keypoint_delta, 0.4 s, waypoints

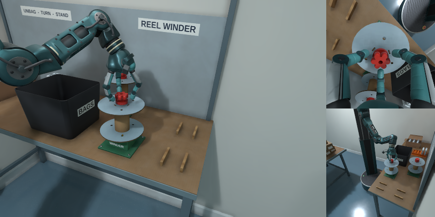R -130 289 640, 0 100 0, -99 0 15, 63, tips 0 -40 152, 34 20 152, -34 20 152. Base. Camera 514, 4 46 89, 100 -8 0

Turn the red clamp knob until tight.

R487500502504500499496500500t500500500i500500500m500500500 B500500500
